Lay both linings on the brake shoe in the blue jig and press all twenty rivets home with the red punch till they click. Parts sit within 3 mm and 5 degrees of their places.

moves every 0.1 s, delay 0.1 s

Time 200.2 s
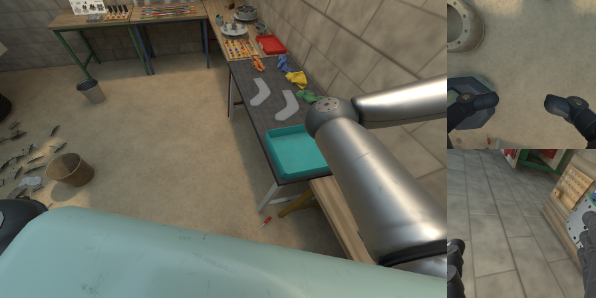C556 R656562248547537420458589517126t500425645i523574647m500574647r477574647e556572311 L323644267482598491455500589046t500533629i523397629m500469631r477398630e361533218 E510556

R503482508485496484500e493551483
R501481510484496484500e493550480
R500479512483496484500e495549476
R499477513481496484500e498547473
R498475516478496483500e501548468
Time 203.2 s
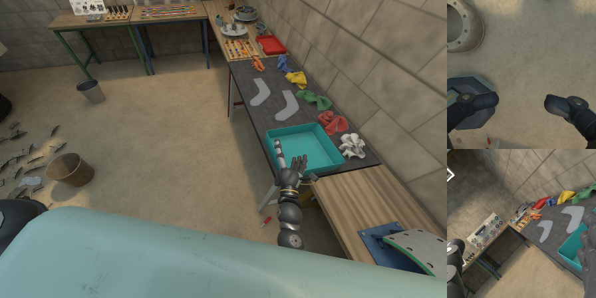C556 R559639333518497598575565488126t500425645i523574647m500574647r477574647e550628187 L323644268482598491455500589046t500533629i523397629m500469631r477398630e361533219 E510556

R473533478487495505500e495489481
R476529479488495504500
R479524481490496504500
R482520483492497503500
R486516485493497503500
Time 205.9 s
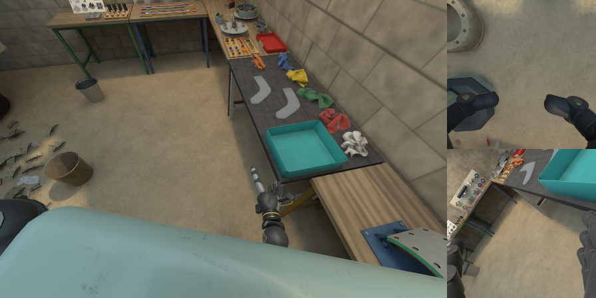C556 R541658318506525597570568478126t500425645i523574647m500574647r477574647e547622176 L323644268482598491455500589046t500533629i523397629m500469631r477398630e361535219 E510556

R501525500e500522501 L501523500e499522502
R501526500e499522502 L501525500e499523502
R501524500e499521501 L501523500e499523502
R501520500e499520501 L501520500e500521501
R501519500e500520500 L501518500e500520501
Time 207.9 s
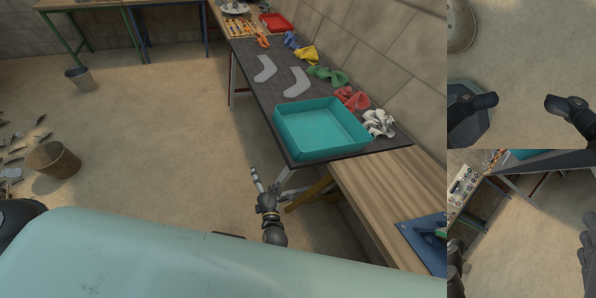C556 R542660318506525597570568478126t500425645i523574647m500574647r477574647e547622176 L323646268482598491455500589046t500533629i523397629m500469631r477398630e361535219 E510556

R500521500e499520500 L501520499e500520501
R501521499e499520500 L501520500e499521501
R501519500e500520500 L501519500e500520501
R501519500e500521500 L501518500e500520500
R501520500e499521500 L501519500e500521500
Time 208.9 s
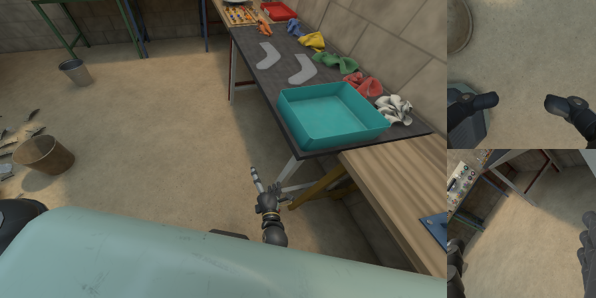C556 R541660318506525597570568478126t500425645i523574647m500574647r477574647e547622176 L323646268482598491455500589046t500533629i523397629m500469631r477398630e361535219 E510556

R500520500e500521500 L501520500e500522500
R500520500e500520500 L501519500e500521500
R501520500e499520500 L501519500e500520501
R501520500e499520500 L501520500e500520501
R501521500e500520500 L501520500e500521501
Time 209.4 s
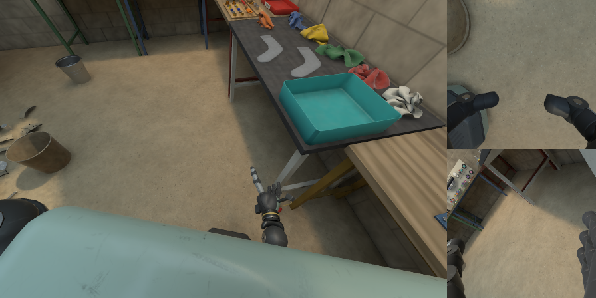C556 R541660318506525597570568478126t500425645i523574647m500574647r477574647e547622176 L323646268482598491455500589046t500533629i523397629m500469631r477398630e360535219 E510556

R501520500e500520500 L500518500e500520500
R501518500e500520499 L500517500e500520500
R500515499e499520499 L501515500e501519499
R500513499e499517499 L501512500e501517499
R501510500e499512500 L501508500e500512499
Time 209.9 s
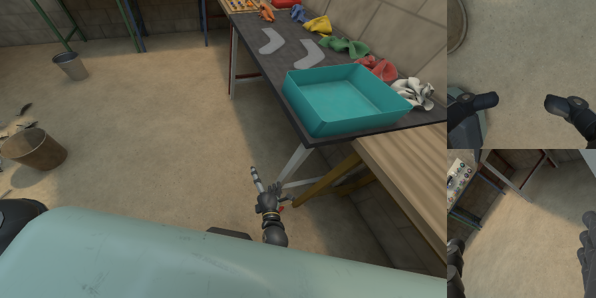C556 R541659318506525597570568478126t500425645i523574647m500574647r477574647e547622176 L323644268482598491455500589046t500533629i523397629m500469631r477398630e361534219 E510556

R501506500e500506501 L501505500e500507500
R501503500e500503501
hold
hold
hold
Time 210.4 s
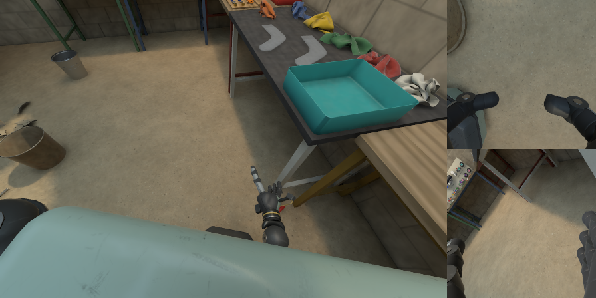C556 R541658318506525597570568478126t500425645i523574647m500574647r477574647e547621176 L323644268482598491455500589046t500533629i523397629m500469631r477398630e361533219 E510556

L501501499
R501504500 L501503500
R501508500e499508501 L500507500e500508501
R500512500e499513500 L500511500e500513500
R500515500e499517500 L501515500e500517500
R501519500e500519500 L501518500e500519501
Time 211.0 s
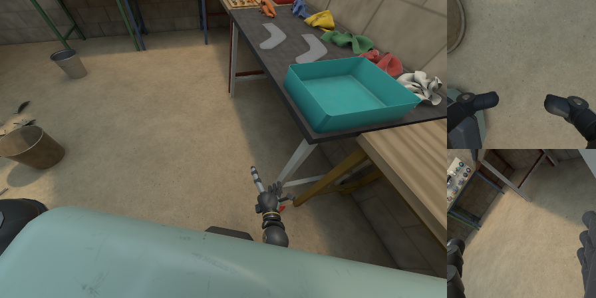C556 R541658318506525597570568478126t500425645i523574647m500574647r477574647e547622176 L323644268482598491455500589046t500533629i523397629m500469631r477398630e361535219 E510556

R501524500e500522501 L501522500e499522501
R500526500e500522501 L500525500e499523502
R500525500e500521501 L500524500e499523502
R501522500e499521500 L501521500e499521501
R501519500e499520500 L501519500e500520500
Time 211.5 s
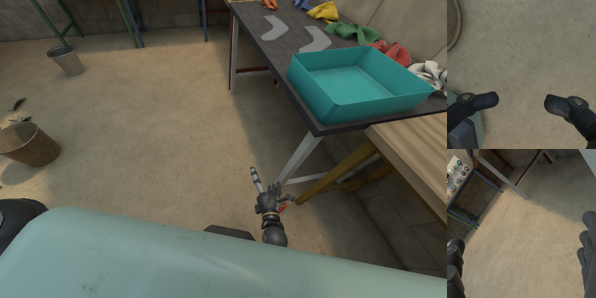C556 R541660318506525597570568478126t500425645i523574647m500574647r477574647e547622176 L323646268482598491455500589046t500533629i523397629m500469631r477398630e360535219 E510556

R501520500e500521500 L501519500e500521501
R500521500e500521500 L500520500e500521501
R500522500e500521500 L501521500e500522501
R500520500e499521500 L501520500e500521500
R501521500e499521500 L501520500e500521500
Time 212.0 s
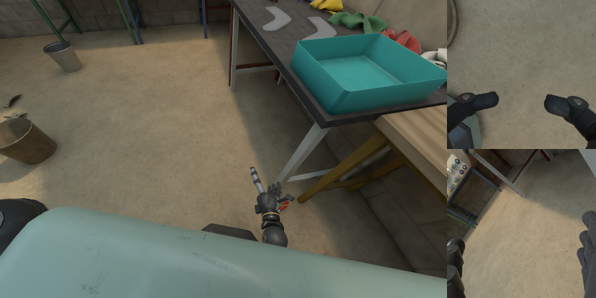C556 R541660318506525597570568478126t500425645i523574647m500574647r477574647e547622176 L323646268482598491455500589046t500533629i523397629m500469631r477398630e360535219 E510556

R501521500e500521500 L500519500e500521500
R501521500e500521500 L500520500e500521501
R500520500e500521500 L501520500e500521500
R500521500e500521500 L501520500e500522500
R501520500e500520500 L501519500e500521500
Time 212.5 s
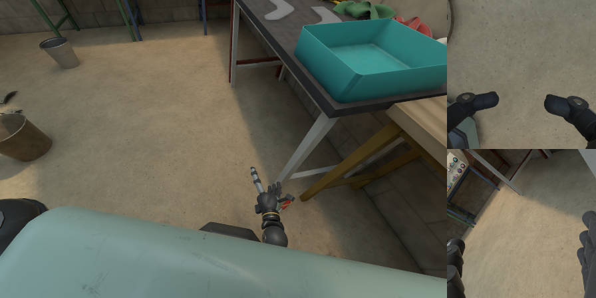C556 R541660318506525597570568478126t500425645i523574647m500574647r477574647e547622176 L323646268482598491455500589046t500533629i523397629m500469631r477398630e360535219 E510556

R501519500e499520500 L500518500e500520500
R500520500e499520500 L500519500e500521500
R500521500e500520500 L500520500e500520501
R501521500e500520500 L501520500e500520501
R501520500e500520500 L501519500e500521500
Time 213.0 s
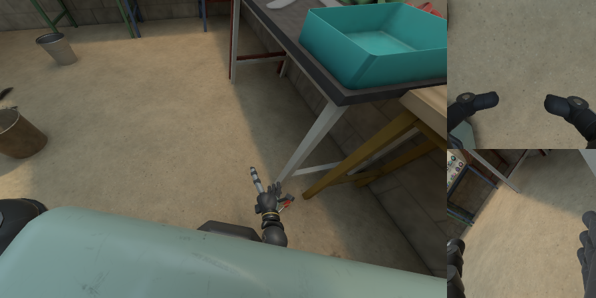C556 R541660318506525597570568478126t500425645i523574647m500574647r477574647e547622176 L323646268482598491455500589046t500533629i523397629m500469631r477398630e360535220 E510556

R500519500e500520500 L501519500e500521500
R500519500e500520499 L500518500e500520500
R501520500e499520500 L500519500e500520501
R501520500e499520500 L501519500e500520500
R500520499e500520500 L501519500e500520500
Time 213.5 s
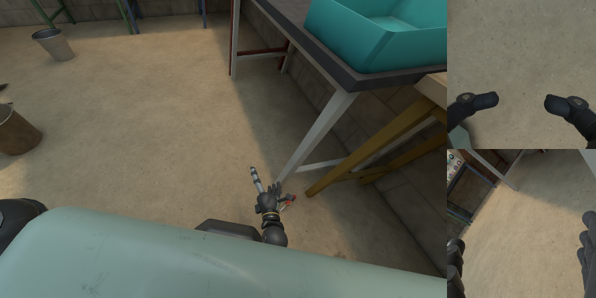C556 R541660318506525597570568478126t500425645i523574647m500574647r477574647e547622176 L323646268482598491455500589046t500533629i523397629m500469631r477398630e360535219 E510556

R500520499e500520500 L500519500e500520500
R500518500e500520500 L500517500e500520500
R500514500e499519499 L501513500e501518498
R501510500e499514499 L501508500e501513498
R501505500e499507500 L500504499e500507500
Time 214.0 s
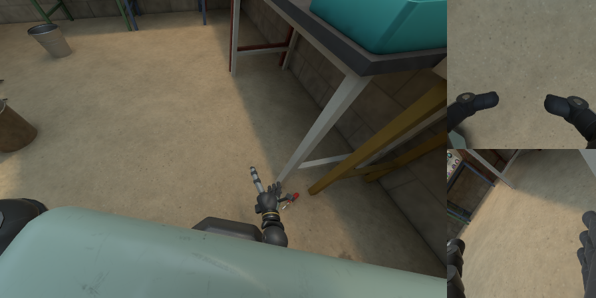C556 R541659318506525597570568478126t500425645i523574647m500574647r477574647e547621176 L323644268482598491455500589046t500533629i523397629m500469631r477398630e361534219 E510556

Re500502500
hold
hold
R509508496494501500500t500501500i500499500m500499500r500499500
R519516493487501501500t500505500i500495500m500495500r500495500
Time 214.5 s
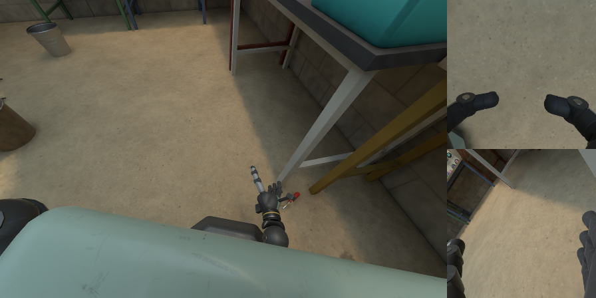C556 R543659317507528596570567476126t500425645i523573647m500573647r477573647e547621176 L323644268482598491455500589046t500533629i523397629m500469631r477398630e361533219 E510556

R526521490483501501500t500508500i500492500m500492500r500492500
R529524489481501501500t500510500i500490500m500490500r500490500
R530525488480501501500t500510500i500490500m500490500r500490500
R530525488480501501500t500508500i500490500m500490500r500490500
R531526488480501501500t500507499i500490499m500490499r500490499
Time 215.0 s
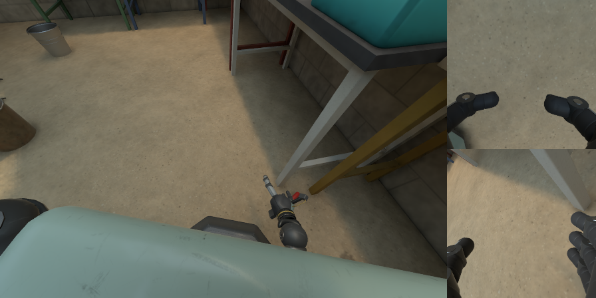C556 R558673311507559580568556453103t500438646i523559647m500559647r477559647e554622176 L323644268482598491455500589046t500533629i523397629m500469631r477398630e361533219 E510556

R530526490480501501500t500506499i500489499m500489499r500489499e526508513
R530526491480501501500t500506500i500489500m500489500r500489500e527509517
R531527493480501501500t500507499i500489500m500489500r500489500
R531529496480501501500t500508499i500489500m500489500r500489500e509516529
R530529499480501501500t500509500i500489500m500489500r500489500e489520536
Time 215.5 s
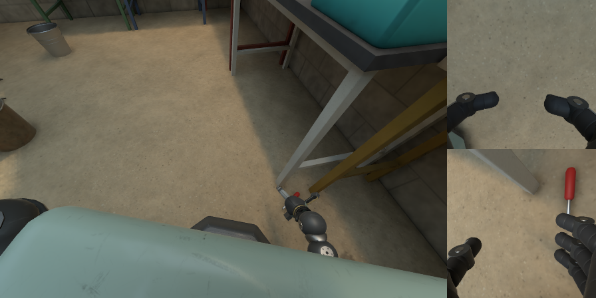C556 R574688306507584554566537434078t500447645i523542646m500542646r477542646e565628186 L323644268482598491455500589046t500533629i523397629m500469631r477398630e360533219 E510556

R524526501483501501500t500510500i500489500m500489500r500489500e477519538
R519522503487501501500t500510500i500495500m500495500r500495500e479515536
R517519505488500501500t500510500i500495500m500495500r500495500e490512534
R516519506489500501500t500510500e501509532
R515519507490501501500t500503500i500499500m500499500r500499500
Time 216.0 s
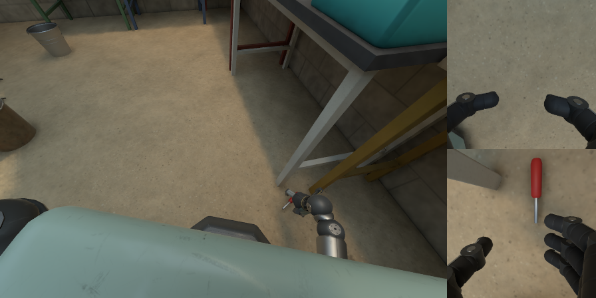C556 R585701307506595530565520426055t500460645i523532647m500532647r477532647e558635205 L323644268482598491455500589046t500533629i523397629m500469631r477398630e361533219 E510556

R514518507490501500500t500512498i500493499m500493499r500493499
R514518509490500500500t500501500i500499500m500499500r500499500
R515519510491500500500t500503500
R514519511492501501500t500501501
R513518511492501501500
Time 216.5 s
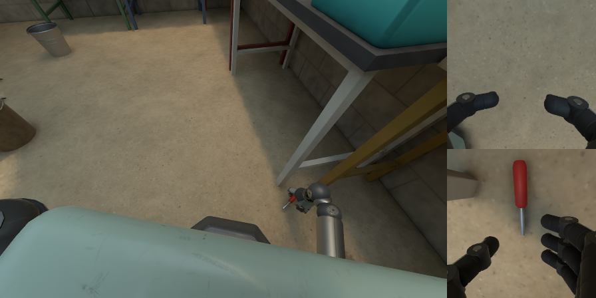C556 R593712311505599513564507423047t500466645i523530646m500530646r477530646e564638221 L323644268482598491455500589046t500533629i523397629m500469631r477398630e360533219 E510556

R512516511492500500500t500502500
R510514509493500500500
R506508505
hold
hold
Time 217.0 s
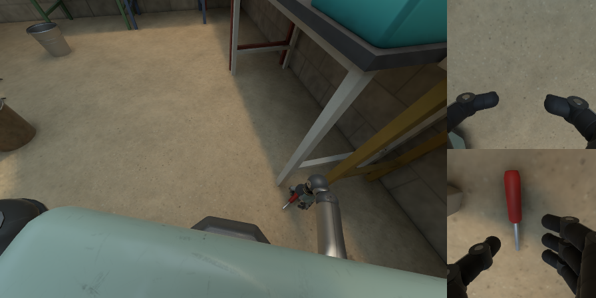C556 R597718314504600503563500423046t500467645i523531646m500531646r477531646e569637231 L323644268482598491455500589046t500533629i523397629m500469631r477398630e360533219 E510556

hold
hold
hold
R499500500
R498500500
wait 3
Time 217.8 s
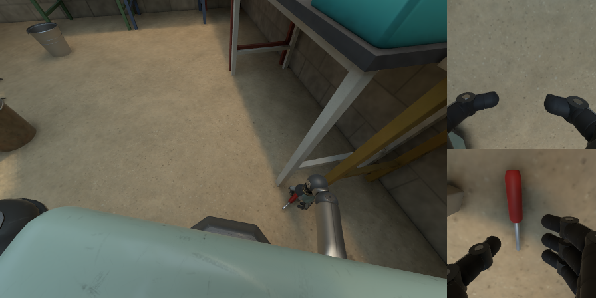C556 R596718314504600504563500423046t500467645i523531646m500531646r477531646e569637231 L323644268482598491455500589046t500533629i523397629m500469631r477398630e360533219 E510556

R503507504
R506515509499501500500
R507519511499502501500
R506520510
R505518508e511496515
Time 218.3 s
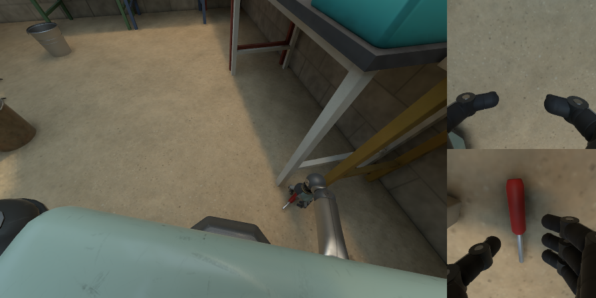C556 R599725319503600502562500422046t500467645i523531646m500531646r477531646e572636238 L323644268482598491455500589046t500533629i523397629m500469631r477398630e360533219 E510556

R504516505
R503515504500501500500
R501514502
R501513501
R501512500
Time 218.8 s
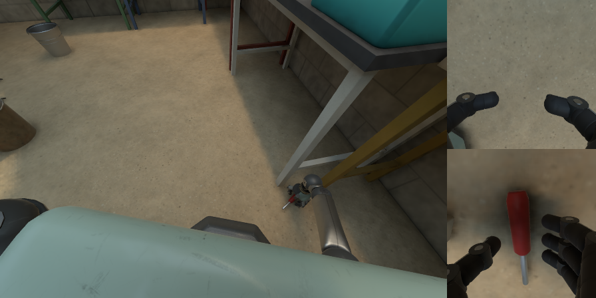C556 R600734320503600502561499421046t500467645i523531646m500531646r477531646e576634244 L323644268482598491455500589046t500533629i523397629m500469631r477398630e360533219 E510556

hold
R500502500
R500500500
hold
hold
hold
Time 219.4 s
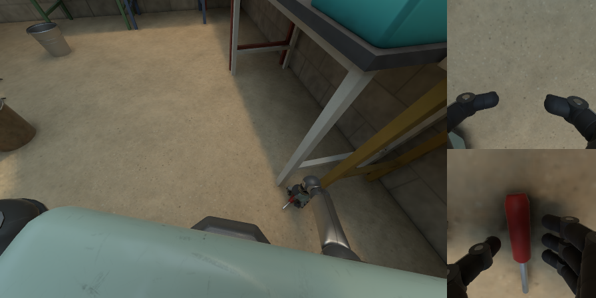C556 R600736320503600502561500421046t500467645i523531646m500531646r477531646e576634245 L323644268482598491455500589046t500533629i523397629m500469631r477398630e360533219 E510556

R500500500
R499501500500500501500
R499502500
R500503500499500501500
R500503500499500501500
R500502501499500501500
R500503500499500502500
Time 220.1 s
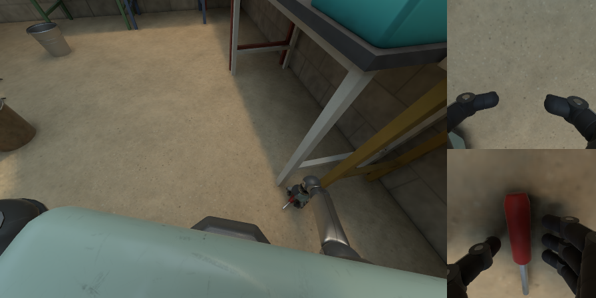C556 R600737320502600501561500421046t500467645i523531646m500531646r477531646e576633248 L323644268482598491455500589046t500533629i523397629m500469631r477398630e360533219 E510556

R500503500
hold
hold
R500500500
R500500500
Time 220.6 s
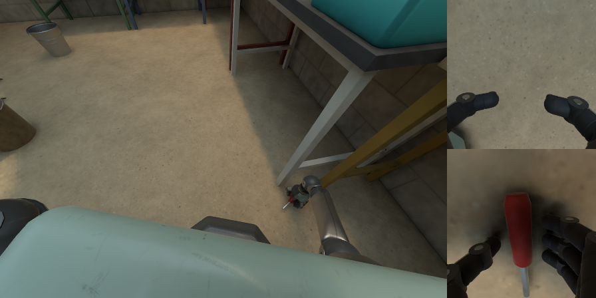C556 R600738320500600500561500421046t500467645i523531646m500531646r477531646e576633249 L323644268482598491455500589046t500533629i523397629m500469631r477398630e360533219 E510556

hold
Rt500503500i500497500m500497500r500497500
Rt500505500i500495500m500495500r500495500
hold
Rt500505500i500495500m500495500r500495500
Rt500505500i500495500m500495500r500495500
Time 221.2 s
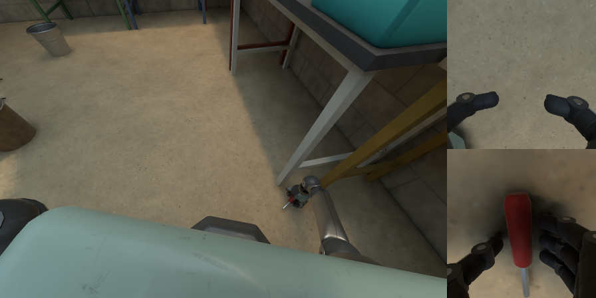C556 R600738321500600500561500421038t500471645i523526646m500526646r477526646e576633249 L323644268482598491455500589046t500533629i523397629m500469631r477398630e360533219 E510556

Rt500505500i500495500m500495500r500495500
Rt500505500i500495500m500495500r500495500
Rt500505500i500495500m500495500r500495500
Rt500505500i500495500m500495500r500495500
Rt500505500i500495500m500495500r500495500
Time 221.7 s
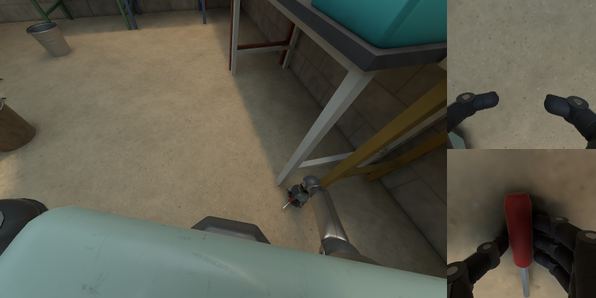C556 R600738321500600500561500421024t500478645i523519647m500519647r477519646e576633249 L323644268482598491455500589046t500533629i523397629m500469631r477398630e360533219 E510556

Rt500501500i500499500m500499500r500499500
Rt500518493i500491497m500491497r500491497
Rt500535480i500482492m500482492r500482492
Rt500544469i500475488m500475488r500475488
Rt500542471
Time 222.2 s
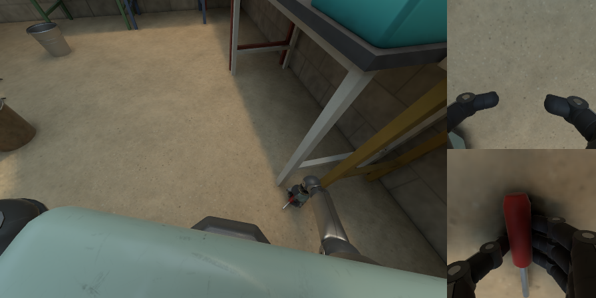C556 R600738320500600500561500421019t500481644i523518646m500517646r477517646e576633249 L323644268482598491455500589046t500533629i523397629m500469631r477398630e360533219 E510556

Ri500474488m500474488r500475488
Rr500474488
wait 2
R500492500500499500500 L511499509500502499500
R499484499 L523498519500504499500
R496477496 L532497527501505498500
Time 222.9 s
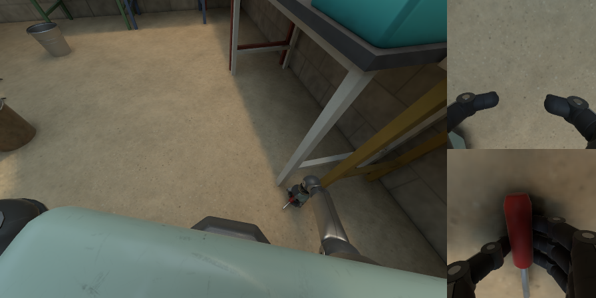C556 R600736321500600500562500422018t500481644i523518646m500517646r477517646e576633247 L326644270482598491457500590046t500533629i523397629m500469631r477398630e360534220 E510556

R493473492 L538497531501506497500e494507515
R490470491503499500500 L541497533500507497500e493508517
R486468490506498500500 L541497535501507498500e493509521
R479465489512495499500e482506454 L540497534501507497500
R472461488518492497500 L541497534500507497500
